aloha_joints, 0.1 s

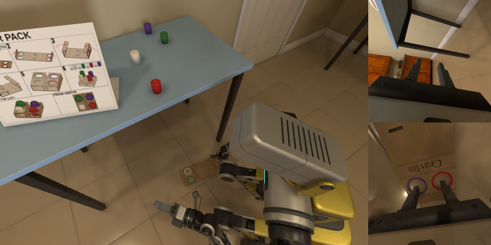R joints -1 28 -48 47 37 -30 162, 189 -321 28, 0 0 -100, 59 -80 0, 53. L joints -5 27 -25 135 -24 -49 133, 457 162 574, 98 -10 -15, -15 1 -99, 41. Torso joints 10. Base. Camera 317 250 1336, 16 -55 -82, -97 -25 -2
[-0.083, 0.472, -0.433, 2.363, -0.423, -0.856, 2.327, 0.37, -0.011, 0.492, -0.841, 0.817, 0.652, -0.527, 2.827, 0.48, 0.010, 0.000, 0.000, 0.000]

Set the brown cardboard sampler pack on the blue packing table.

[-0.087, 0.470, -0.432, 2.359, -0.426, -0.852, 2.329, 0.37, -0.007, 0.486, -0.842, 0.806, 0.656, -0.522, 2.820, 0.48, 0.011, 0.000, 0.000, 0.000]
